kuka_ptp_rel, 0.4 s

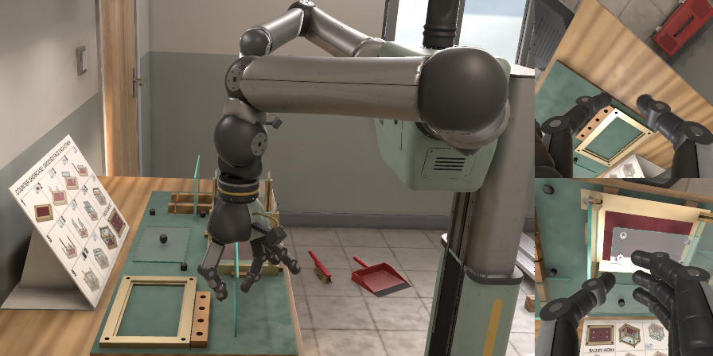R joints 123 54 -121 126 -70 17 58, 428 -238 212, -2 12 -99, -21 97 12, 17, tips 0 -18 145, 23 16 147, 0 17 147, -23 16 146. L joints 128 65 -127 114 -82 13 -11, 457 384 219, 0 -1 -100, 82 57 0, 26, tips 0 23 145, 23 -102 129, 0 -21 146, -23 -99 132. Torso joints 791. Base. Camera 477 1161 656, -7 -95 -32, -100 6 5

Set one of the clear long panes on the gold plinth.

R: PTP_REL {A1 -3.68, A2 -13.71, A3 4.87, A4 -1.95, A5 2.53, A6 0.50, A7 -3.85}
R: GRIP(16.6)
L: PTP_REL {A1 0.12, A2 0.14, A3 0.04, A4 0.27, A5 -0.09, A6 -0.05, A7 0.14}
